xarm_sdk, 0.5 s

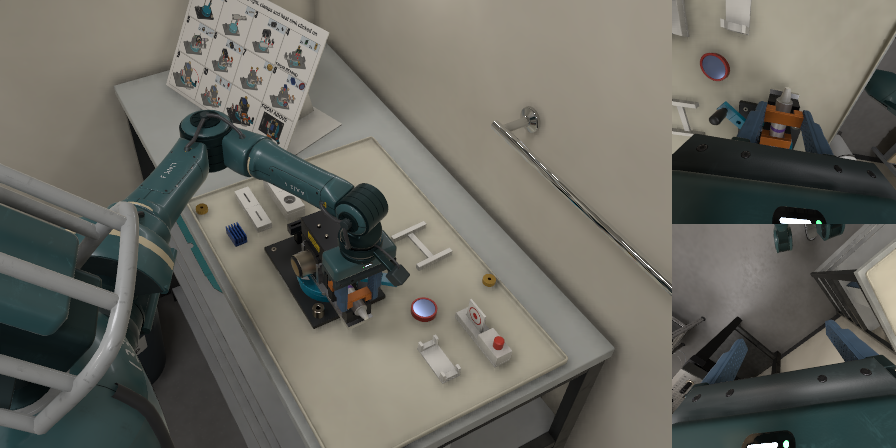R 371 -189 1168, 0 0 -100, 0 100 0, 110. L 383 364 961, -1 0 -100, -87 -49 1, 47. Base. Camera 363 -400 1935, -1 69 -72, 100 2 0
right.set_servo_cartesian([371.2, -188.9, 1167.6, 180.0, 0.0, -180.0])
right.set_gripper_position(850)
left.set_servo_cartesian([383.1, 363.6, 961.2, 179.6, 0.4, -60.5])
left.set_gripper_position(367)
base.move(0.0, 0.0, 0.0)

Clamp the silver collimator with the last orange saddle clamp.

left.set_servo_cartesian([383.4, 362.9, 950.8, 179.7, 0.4, -60.5])
left.set_gripper_position(290)
base.move(0.1, 0.0, 0.0)
